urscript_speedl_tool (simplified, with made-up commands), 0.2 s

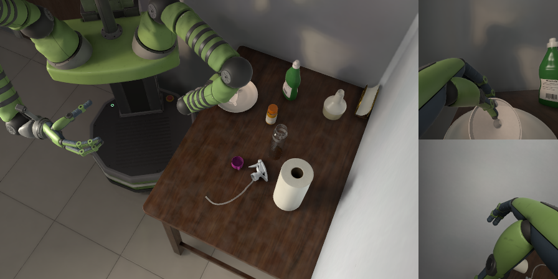R -363 982 615, 94 -15 32, 32 0 -95, 118, tips 15 -28 141, 23 110 144, 6 110 144. L 69 1422 1063, 74 61 29, -21 61 -76, 1, tips 15 -31 146, 23 -46 144, 6 -47 143. Camera 1487, -2 87 49, 100 3 0

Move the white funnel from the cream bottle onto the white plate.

right: speedl(in_tool([0.000, 0.000, 0.000, 0.00, 0.00, 0.00]), a=5)
right: rq_move(0)
right: set_thumb([0.000, 0.000, 0.000])
right: set_index([0.000, 0.000, 0.000])
right: set_middle([0.000, 0.000, 0.000])
left: speedl(in_tool([0.000, 0.000, 0.000, 0.00, 0.00, 0.00]), a=5)
left: rq_move(248)
left: set_thumb([-0.009, 0.048, 0.001])
left: set_index([0.009, -0.038, 0.015])
left: set_middle([0.003, -0.031, 0.011])
